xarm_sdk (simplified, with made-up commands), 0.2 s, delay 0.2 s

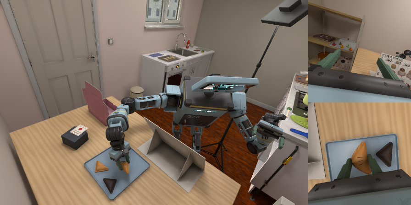R 547 -527 80, 19 27 -94, 81 -58 0, 47. L 522 192 335, 79 -60 -7, -60 -80 4, 110. Base. Camera 1074 -429 850, -84 4 -54, -1 99 10
right.set_servo_cartesian([546.9, -527.1, 80.4, -179.9, -19.6, 54.6])
right.set_gripper_position(361)
left.set_servo_cartesian([522.5, 192.0, 334.8, 147.6, -85.2, -4.7])
left.set_gripper_position(850)
base.move(0.0, 0.0, 0.0)

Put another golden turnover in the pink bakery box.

right.set_servo_cartesian([493.3, -530.9, 85.6, -179.9, -19.6, 54.1])
right.set_gripper_position(360)
left.set_servo_cartesian([522.4, 192.1, 334.8, 147.6, -85.2, -4.7])
